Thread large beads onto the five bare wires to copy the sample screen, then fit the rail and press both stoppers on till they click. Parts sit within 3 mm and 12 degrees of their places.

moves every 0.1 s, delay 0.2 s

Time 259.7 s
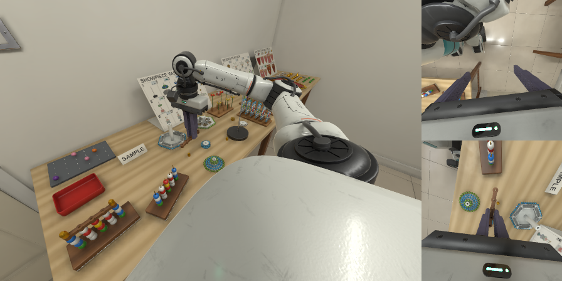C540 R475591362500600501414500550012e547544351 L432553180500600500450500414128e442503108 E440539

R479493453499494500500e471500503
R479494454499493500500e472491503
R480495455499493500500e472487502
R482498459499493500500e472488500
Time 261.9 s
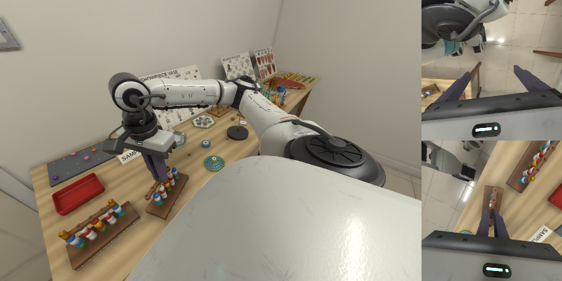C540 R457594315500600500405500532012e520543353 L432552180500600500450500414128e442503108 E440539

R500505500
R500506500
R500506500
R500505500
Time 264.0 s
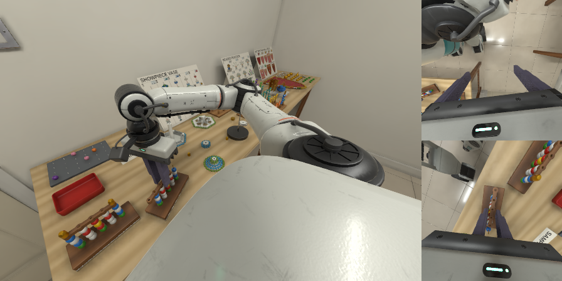C540 R457599315500600500405500532022e521545353 L432552180500600500450500414128e442503108 E440539

hold
hold
hold
R500498500499500500496
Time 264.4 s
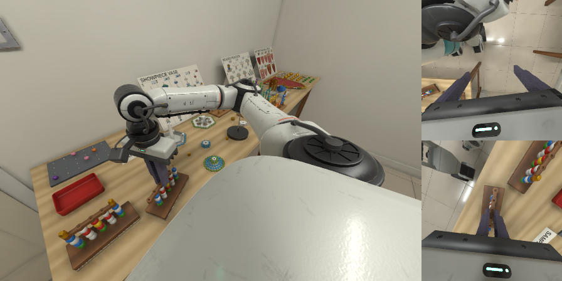C540 R457599315500600500405500532012e520545352 L432552180500600500450500414128e442503108 E440539

R500494500
R500491500
R500488500
R500487501
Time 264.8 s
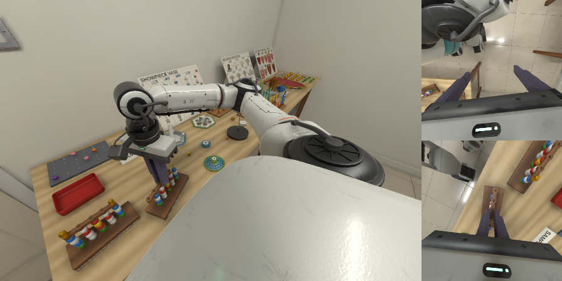C540 R457597315500600499405500532012e520544353 L432552180500600500450500414128e442503108 E440539

R500486503
R500489508
R498495516
R498499517
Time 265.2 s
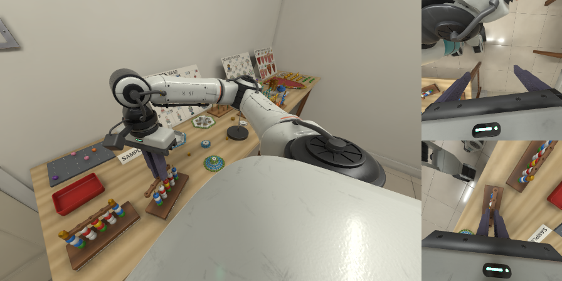C540 R457591316500600500405500532012e520542353 L432552180500600500450500414128e442503108 E440539

R500500511501500500500
R500500505
hold
hold
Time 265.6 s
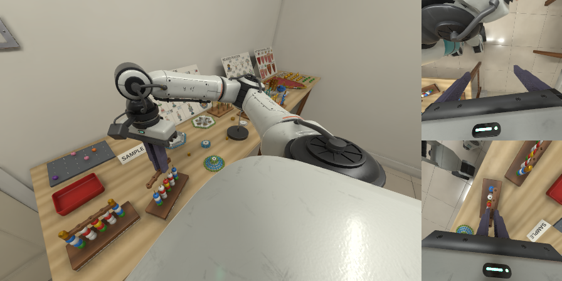C540 R456591322500600500405500532012e522542353 L432552180500600500450500414128e442503108 E440539

hold
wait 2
R504502498
R508505496
R507507497
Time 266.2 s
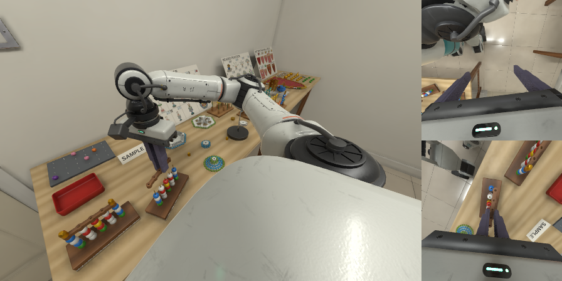C540 R456591322500600500405500532012e522542353 L432552180500600500450500414128e442503108 E440539

R503508499
R501508500
R500507500
R500506500
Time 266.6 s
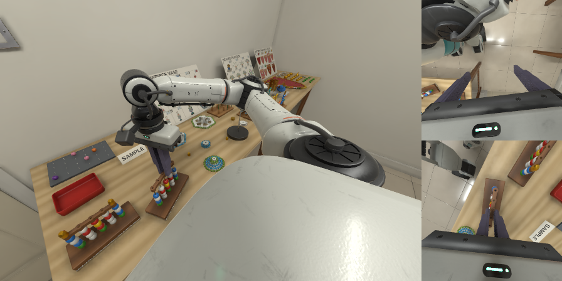C540 R459594321500600500405500532012e525543353 L432552180500600500450500414128e442503108 E440539

R500506500
R500506500
R500506500
R500506500
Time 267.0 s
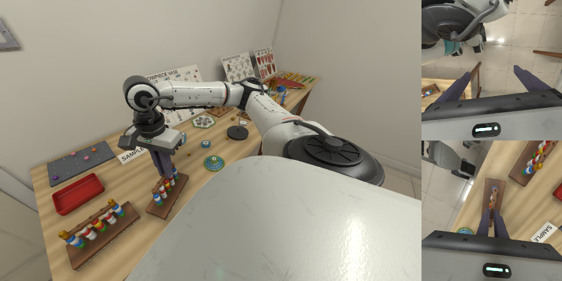C540 R459597321500600500405500532012e525544353 L432552180500600500450500414128e442503108 E440539

R500505500
hold
hold
hold
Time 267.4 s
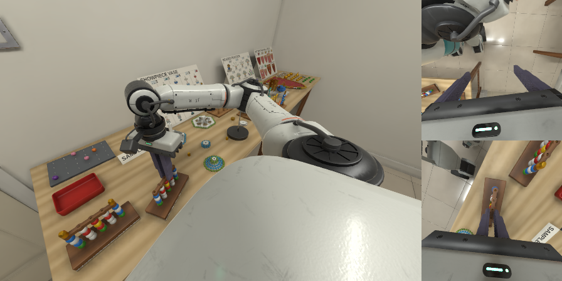C540 R459599321500600500405500532012e525545353 L432552180500600500450500414128e442503108 E440539

hold
hold
R500501500500500500510
hold
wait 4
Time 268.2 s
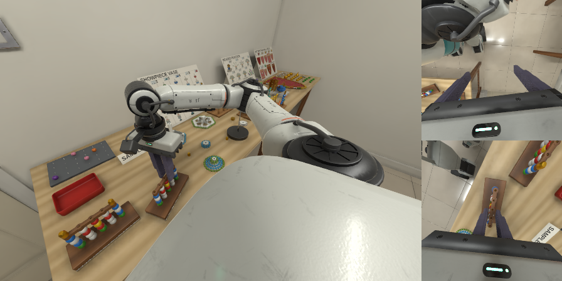C540 R459599321500600500405500532022e525545353 L432552180500600500450500414128e442503108 E440539

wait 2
R500491500
R500482501500500500509
R501476506
R503475514
R506490528e517493501
